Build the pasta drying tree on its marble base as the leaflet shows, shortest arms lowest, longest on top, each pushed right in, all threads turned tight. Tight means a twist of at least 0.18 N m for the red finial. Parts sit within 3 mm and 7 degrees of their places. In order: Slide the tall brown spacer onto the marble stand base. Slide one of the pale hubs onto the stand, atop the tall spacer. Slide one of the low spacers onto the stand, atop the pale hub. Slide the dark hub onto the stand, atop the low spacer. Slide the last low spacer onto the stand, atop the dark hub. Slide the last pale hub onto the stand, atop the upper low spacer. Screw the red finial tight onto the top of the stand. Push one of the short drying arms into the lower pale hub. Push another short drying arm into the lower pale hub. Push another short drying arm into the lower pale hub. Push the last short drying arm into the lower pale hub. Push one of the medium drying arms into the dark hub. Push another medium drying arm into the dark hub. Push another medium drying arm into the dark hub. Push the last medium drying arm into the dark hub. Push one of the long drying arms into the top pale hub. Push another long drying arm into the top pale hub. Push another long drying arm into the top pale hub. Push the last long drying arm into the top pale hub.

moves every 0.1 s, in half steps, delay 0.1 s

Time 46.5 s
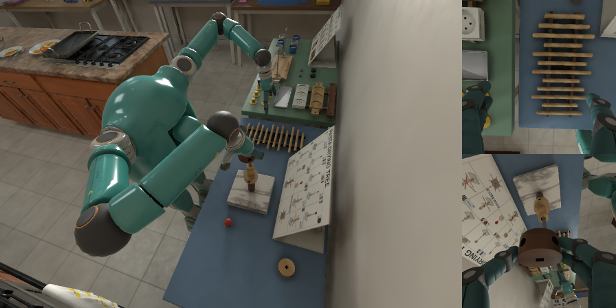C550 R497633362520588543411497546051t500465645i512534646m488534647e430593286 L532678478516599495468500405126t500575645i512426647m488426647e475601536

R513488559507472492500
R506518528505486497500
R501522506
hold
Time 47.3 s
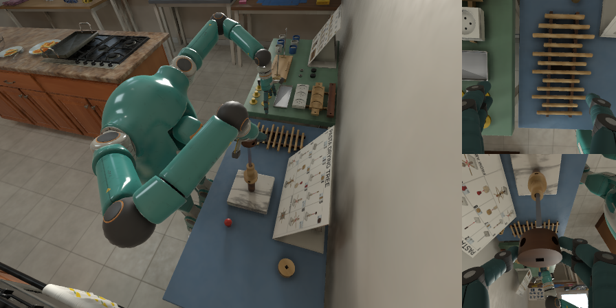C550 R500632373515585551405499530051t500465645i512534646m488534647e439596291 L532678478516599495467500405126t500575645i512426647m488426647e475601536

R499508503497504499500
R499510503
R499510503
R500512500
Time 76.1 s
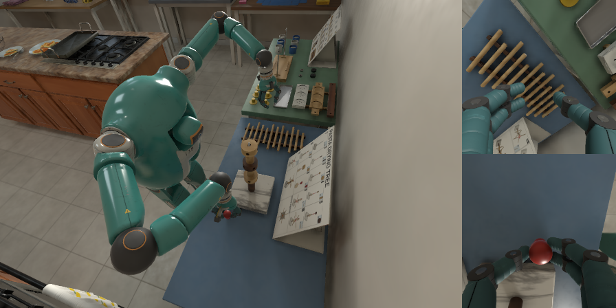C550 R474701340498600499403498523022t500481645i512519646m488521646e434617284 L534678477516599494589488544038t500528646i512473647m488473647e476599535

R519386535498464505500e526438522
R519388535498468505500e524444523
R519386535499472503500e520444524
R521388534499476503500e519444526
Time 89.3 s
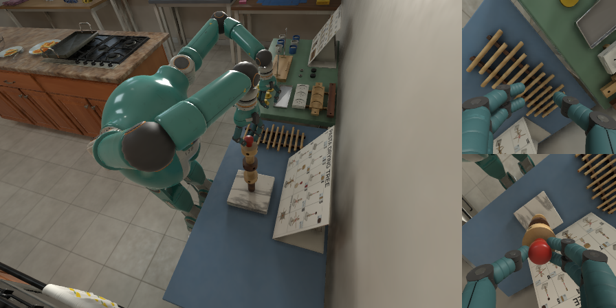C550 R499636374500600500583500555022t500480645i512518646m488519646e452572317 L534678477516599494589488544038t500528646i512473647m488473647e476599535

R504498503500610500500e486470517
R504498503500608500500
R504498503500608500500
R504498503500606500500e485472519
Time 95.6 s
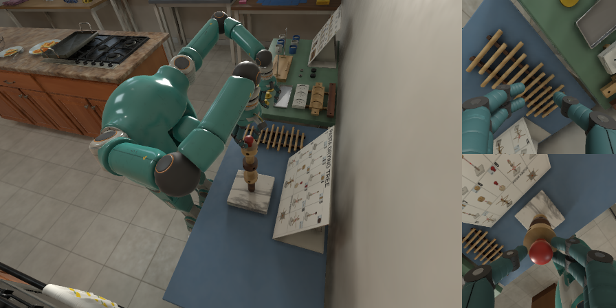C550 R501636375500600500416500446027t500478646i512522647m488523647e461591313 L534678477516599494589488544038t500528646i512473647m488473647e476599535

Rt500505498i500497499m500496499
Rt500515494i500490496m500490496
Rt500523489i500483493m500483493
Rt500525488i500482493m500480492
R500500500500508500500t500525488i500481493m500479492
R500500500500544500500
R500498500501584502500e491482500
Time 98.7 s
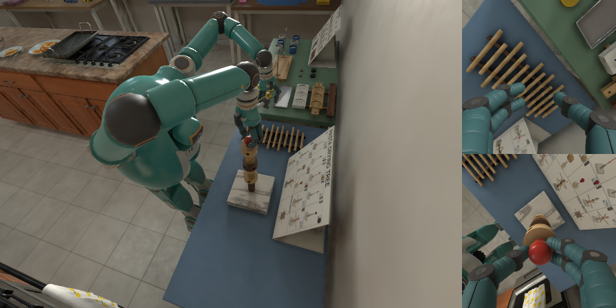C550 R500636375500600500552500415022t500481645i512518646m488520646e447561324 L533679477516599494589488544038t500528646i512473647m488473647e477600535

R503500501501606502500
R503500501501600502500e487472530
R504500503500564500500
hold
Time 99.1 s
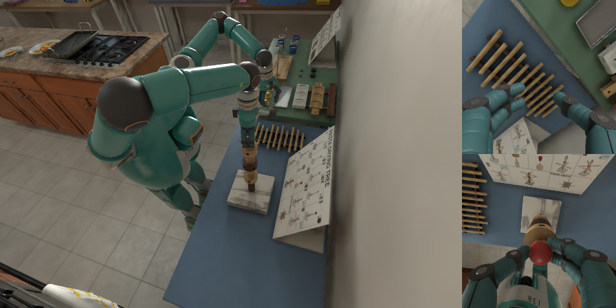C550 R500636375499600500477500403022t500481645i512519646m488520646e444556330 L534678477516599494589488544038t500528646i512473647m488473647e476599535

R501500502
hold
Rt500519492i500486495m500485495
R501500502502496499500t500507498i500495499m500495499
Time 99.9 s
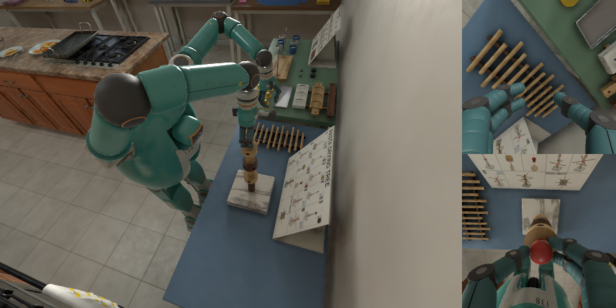C550 R500636375500600500482500402026t500479645i512522647m488523647e445556329 L534678477516599494589488544038t500528646i512473647m488473647e476599535

R499500498499394498500t500492500i500507500m500506500
R497502499500392500500i500506500
R499496498499392498500m500502500e512524480
R499502498499394498500t500498500
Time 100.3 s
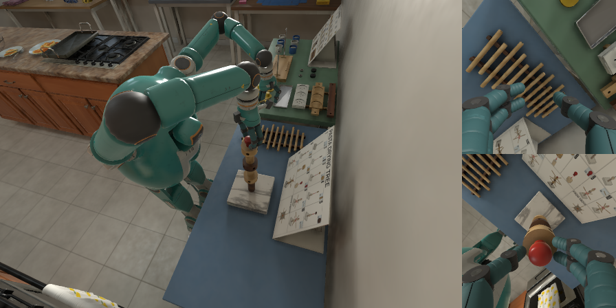C550 R500636375500600500555500417038t500472645i512527647m488529647e448562323 L534678477516599494589488544038t500528646i512473647m488473647e476600535

R500502500500394500500e511524483
R499502498500394500500
R500498500500394500500
R499500498499392498500e511524487
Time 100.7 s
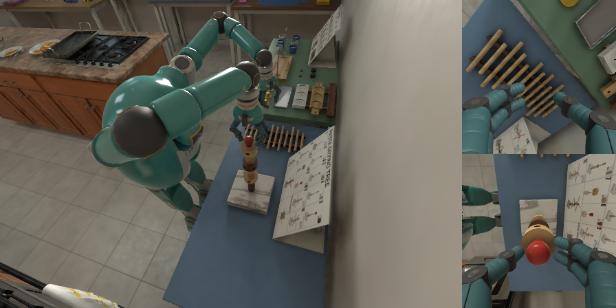C550 R500636375500600500598500481041t500471645i512529647m488529647e450567320 L534678477516599494589488544038t500528646i512473647m488473647e476599535

R501500497499394498500
R500500500499394498500
R502504499500392500500e513526491
R502500499500392500500
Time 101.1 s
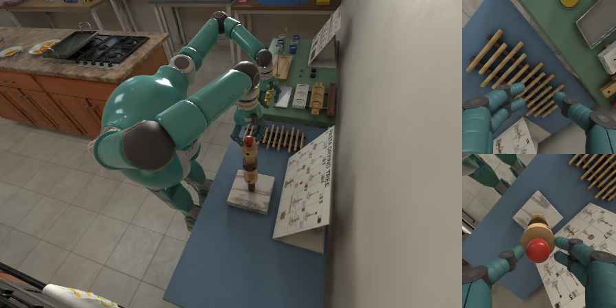C550 R500636375500600500582500557041t500471645i512529647m488529647e453573316 L534678477516599494589488544038t500528646i512473647m488473647e476599535

R500498500499394498500
R500500500499394498500e511522494
R500502500499392498500
R502500499499392498500
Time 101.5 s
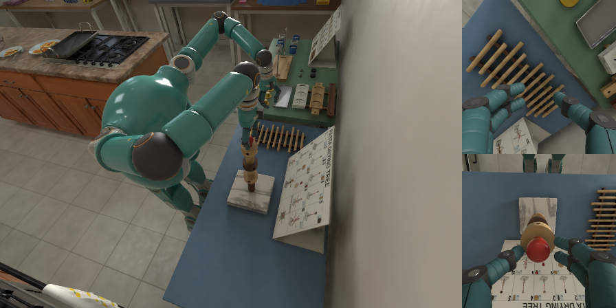C550 R500636375500600500516500599041t500471645i512529647m488529647e455578315 L534678477516599494589488544038t500528646i512473647m488473647e476599535

R500502500498392501500e512522496
R500500500500394500500
R500500500499394498500
R501498502499394498500e506518499
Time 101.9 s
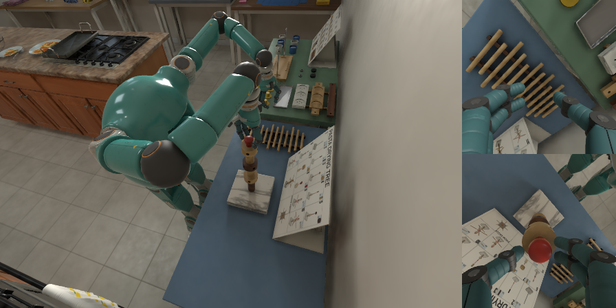C550 R500636374499600500440499580041t500471645i512529647m488529647e457583313 L534679477516599494589488544038t500528646i512473647m488473647e476600535

R501502502499392498500
R501500502499392498500
R500504500500392500500e508520498
R500500500500392500500
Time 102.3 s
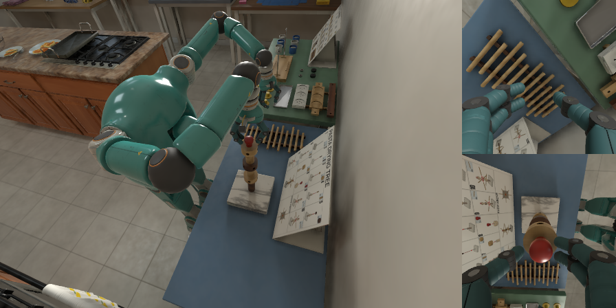C550 R500636375500600500401500513041t500471645i512529647m488529647e459588313 L534678477516599494589488544038t500528646i512473647m488473647e476599535

R500498500499402498500
R500500500499438498500
R500500500500478500500
R500500500500496500500
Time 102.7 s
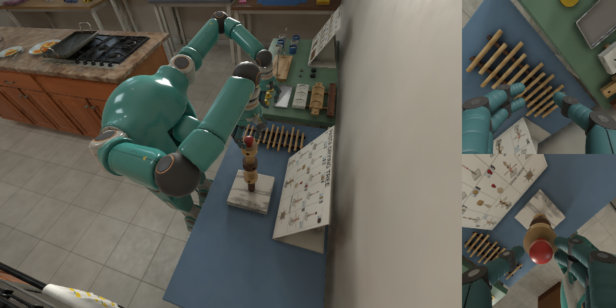C550 R500636375500600500414500449041t500471645i512529647m488529647e461592313 L534678477516599494589488544038t500528646i512473647m488473647e476599535

hold
Rt500504500i500495500m500495500
Rt500512500i500488500m500487500
Rt500512500i500487500m500487500
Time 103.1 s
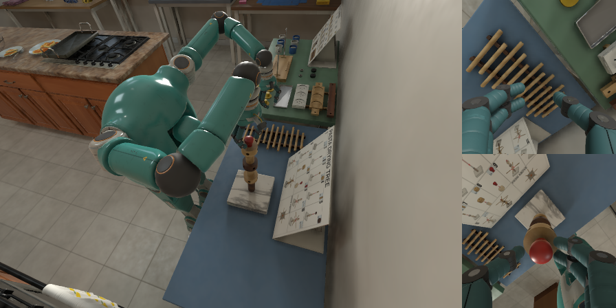C550 R500636375500600500415500448037t500473645i512526647m488526647e461592313 L534678477516599494589488544038t500528646i512473647m488473647e476599535

Rt500504499i500497499m500496499
Rt500508496i500493497m500492496
Rt500518491i500486494m500485493
R501500502500506500500t500523489i500482493m500481492
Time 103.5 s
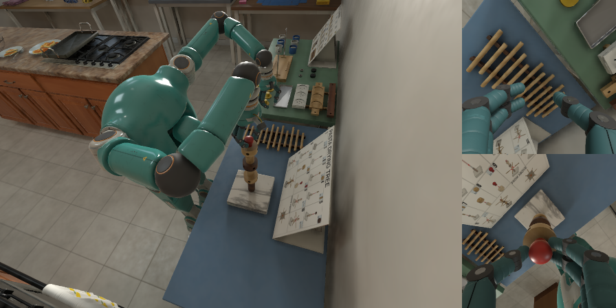C550 R500636375500600500415500448024t500480645i512520646m488521647e461592313 L534678477516599494589488544038t500528646i512473647m488473647e476599535

R500500500500542500500t500521490e496486500
R500498500500582500500t500522490i500481493m500480492
R500498500500600500500
R501498502501602502500e491480500
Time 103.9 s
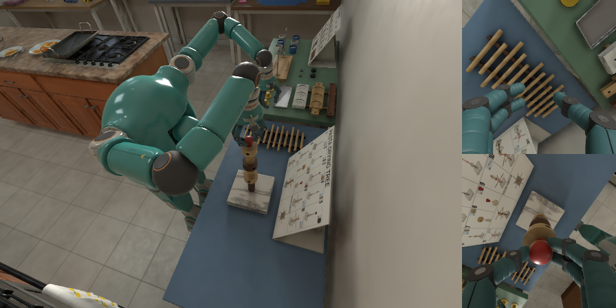C550 R500636374500600500401500485022t500481644i512519646m488520646e460590313 L534678477516599494589488544038t500528646i512473647m488473647e476599535

R501498502503604501500i500482493
R501498502500604500500
R502498504500604500500e491476505
R502498504500604500500
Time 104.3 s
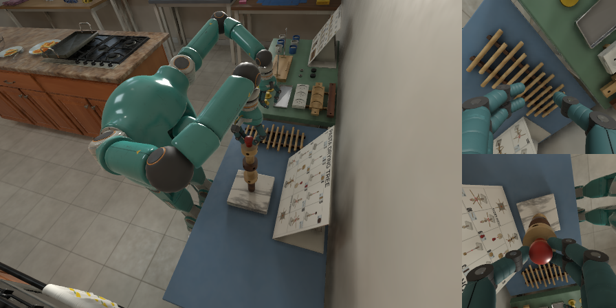C550 R500636374500600500419500559022t500481644i512519646m488520646e458586313 L534678477516599494589488544038t500528646i512473647m488473647e476599535

R502498504502602499500
R502498504503604501500e491478505
R504498503501602502500
R505498504500602500500e491474509
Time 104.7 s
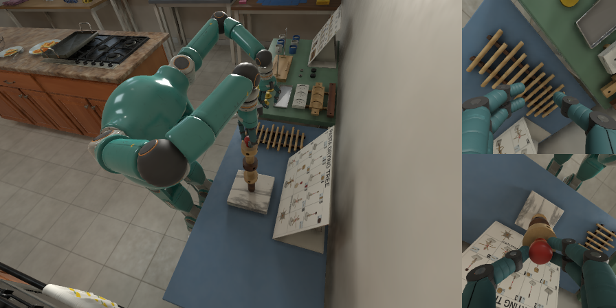C550 R500636374500600500483500599022t500481644i512519646m488520646e456581314 L534678477516599494589488544038t500528646i512473647m488473647e476599535

R505498504500604500500
R505498504502596499500
R506498503502560499500e491484505
R505498502502524499500
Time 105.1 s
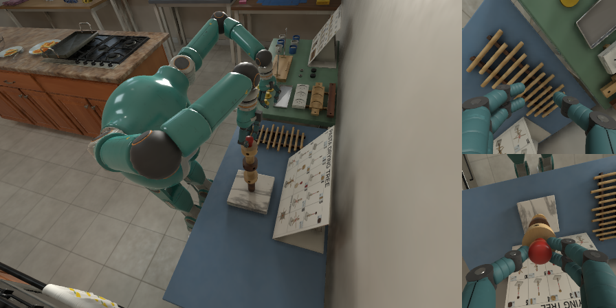C550 R499636374500600500551500586022t500480644i512519646m488519646e454577315 L534678477516599494589488544038t500528646i512473647m488473647e476599535

hold
Rm500482494
R505498502500502500500
R505498502500522500500
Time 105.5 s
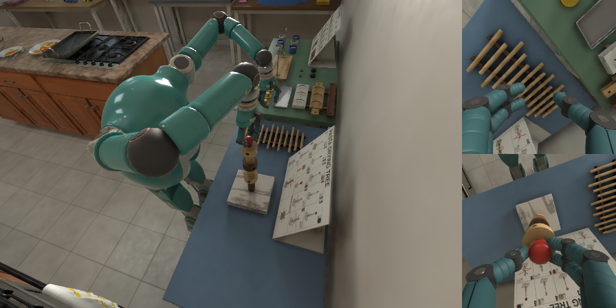C550 R499636374500600500555500583022t500480644i512518646m488519646e454576315 L534678477516599494589488544038t500528646i512473647m488473647e476599535

R505500502500542500500
R505500502502554499500
R505500502502556499500
R505500502500556500500e493482508
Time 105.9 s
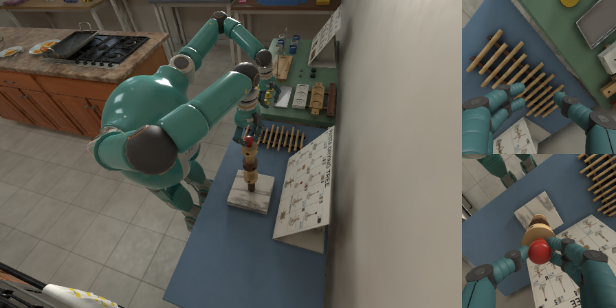C550 R499636374500600500578500562022t500480644i512518646m488519646e453574316 L533678477516599494589488544038t500528646i512473647m488473647e476599535

R505500502500556500500
R505498502500556500500
R505498502500556500500
R505500502500556500500
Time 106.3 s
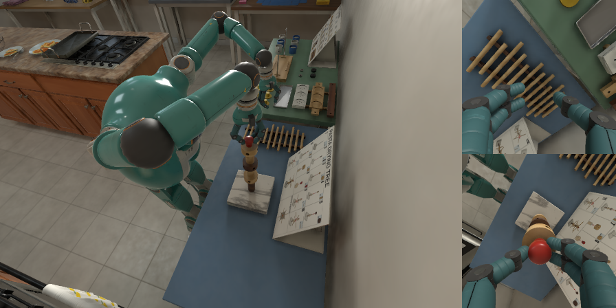C550 R499636374499600500597501525022t500480644i512518646m488519646e452571317 L534678477516599494589488544038t500528646i512473647m488473647e476599535

R504500503502556499500e491482509
R504500503502556499500
R504500503500554500500
R505500502500556500500
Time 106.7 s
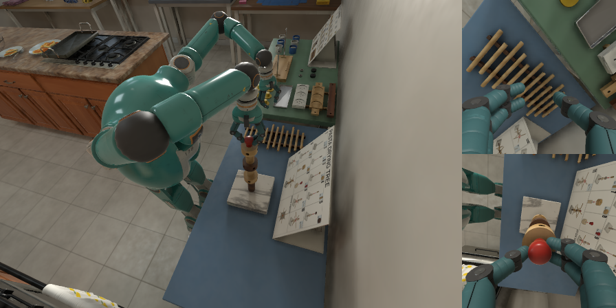C550 R500636375499600500598501479022t500480644i512518646m488519646e450567320 L534678477516599494589488544038t500528646i512473647m488473647e476599535

R504500503500556500500
R504500503500556500500
R504500503500554500500e492484511
R504500503502542499500
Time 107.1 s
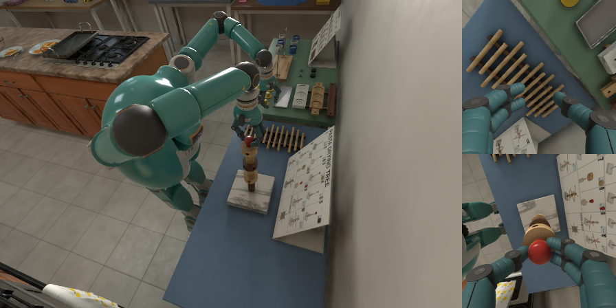C550 R500636375499600500584500446022t500480644i512518646m488519646e450566321 L534678477516599494589488544038t500528646i512473647m488473647e476599535

R504500503502528499500
R503500501500522500500i500485494m500481492
R504500503500520500500
R504500503500518500500
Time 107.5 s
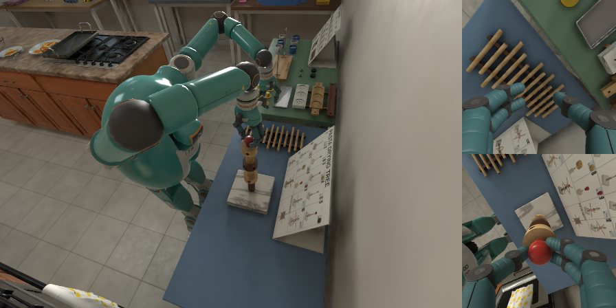C550 R500636375500600500571500430022t500480644i512517646m488520646e448564322 L534678477516599494589488544038t500528646i512473647m488473647e476599535

R500500500500494500500
hold
hold
hold
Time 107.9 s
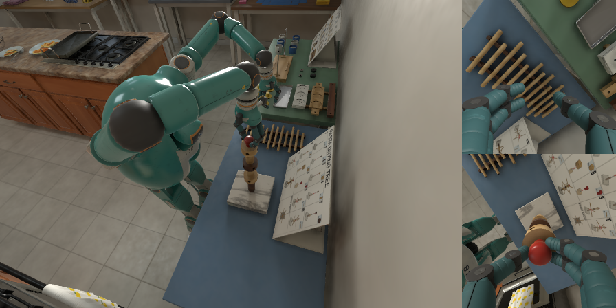C550 R500636375500600500572500430021t500480644i512517646m488520646e449564322 L534678477516599494589488544038t500528646i512473647m488473647e476599535

hold
Rt500513495i500492497m500489496 L504488495501502502500t500495500i500508500m500507500
R500498500t500501500i500499500m500499500 L514480488502506508500i500510500m500510500
Rt500499500i500501500m500501500 L536504469505516518500t500495500i500505500m500505500
R499494498t500497500i500502500m500502500 L556538452509526525500t500495500i500505500m500505500
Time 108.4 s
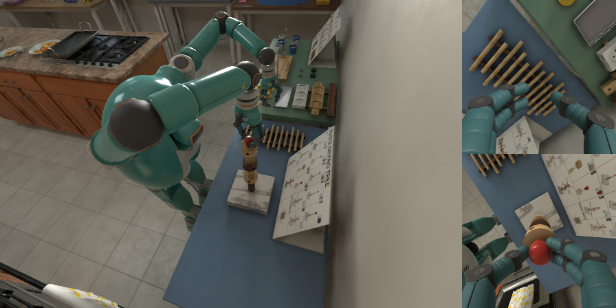C550 R500636375500600500572500430024t500479645i512518646m488522647e449564322 L536676475512599495591491541027t500524646i512480647m488479647e478600534

R501480497t500497500i500502500m500502500 L567560443510532527500t500495500
R498460496 L572566443511536524500t500498499i500503499
R489436488498500501500i500502500 L573568445510540519500t500494498i500506498m500506498
R479420473496498505500t500499500i500504500m500501500e469472497 L575568446509544516500t500498500i500502500m500501500
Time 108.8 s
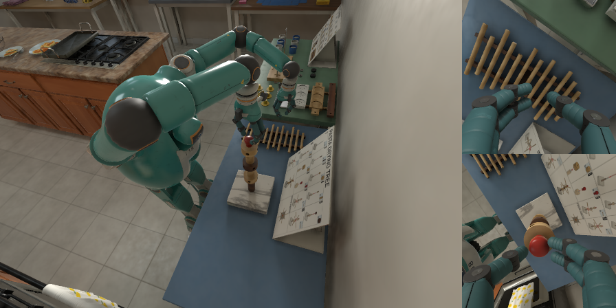C550 R500630374500600500572500430029t500476645i512520646m488524647e447563322 L550689463492600502598508517019t500519645i512483646m488483647e499611516

R463432445491496509500t500499500e458476482 L581562445503546510500t500495499i500503499m500503499e558554380
R447458419488496511500t500498501i500503500m500501500e454488461 L585556447496546502500t500501501i500498501m500498501
R438472406487496509500e442494447 L583542451490542494500
R435490401489494508500e441504441 L568544461488534491500
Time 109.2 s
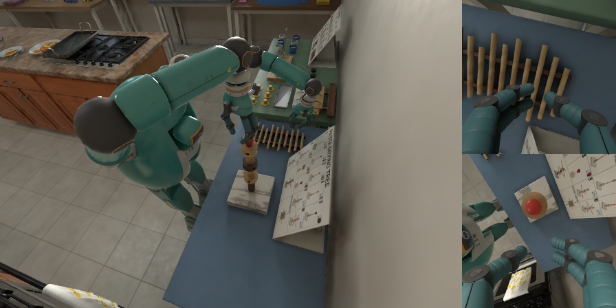C550 R489616358493599492574500432033t500474645i512524646m488525647e435558314 L569702450487599505597514480015t500517645i512484646m488484646e514626485

R435504401491494505500e432514432 L542542477493520490500
R438512402496492497500e421522429 L519532492496508493500
R441524400502488492500e411538423 L504524503i500499500
R448530399504484486500
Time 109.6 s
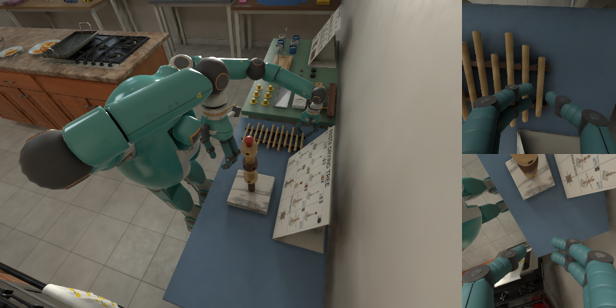C550 R477618339494599489577498437034t500474646i512525646m488525647e423561303 L574709447490600502595510470017t500518645i512484646m488483647e514631478

R456532394505482484500
R463534390505478484500 L502498499
R470534389504476486500
R474530389501474488500
